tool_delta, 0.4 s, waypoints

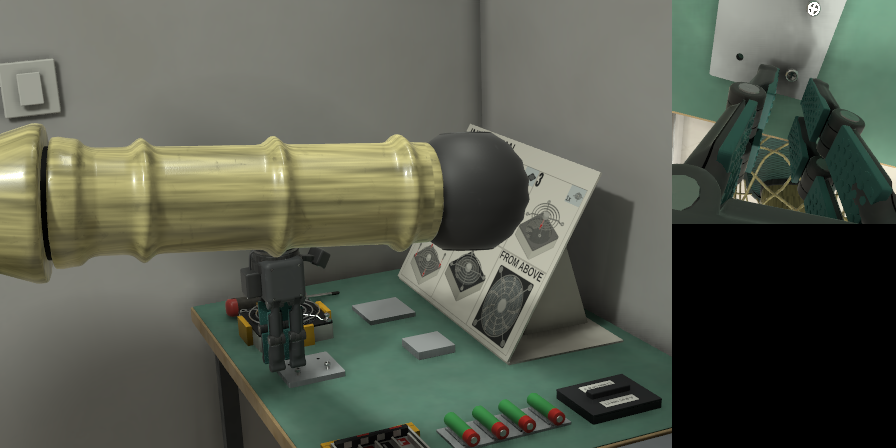R -108 584 1365, 0 100 1, 35 1 -94, 20. Base. Camera 631, -2 28 96, 100 6 0

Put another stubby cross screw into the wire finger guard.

R499500518
